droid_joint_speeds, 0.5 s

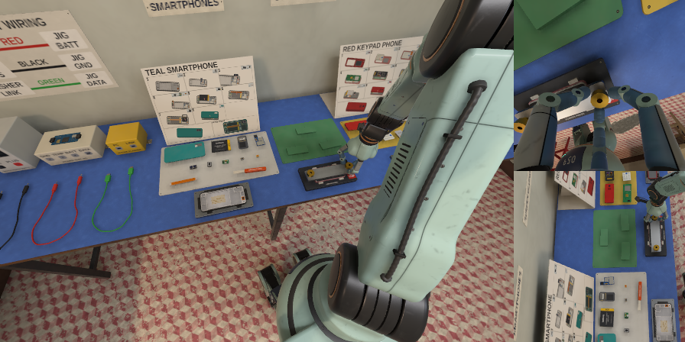R joints 45 25 118 12 31 99, 281 -306 872, 0 -1 -100, -90 -44 0, 31, tips 0 -24 147, 20 12 146, -20 12 146. Torso joints 256. Camera 37 183 1490, 49 -21 -85, -39 -92 0

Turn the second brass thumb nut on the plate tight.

[0.00, 0.00, 0.01, 0.01, 0.00, -2.25, 0.77, 0.000, 0.000, 0.000, 0.001, 0.002, 0.002, -0.002, 0.000, -0.001, 0.000]
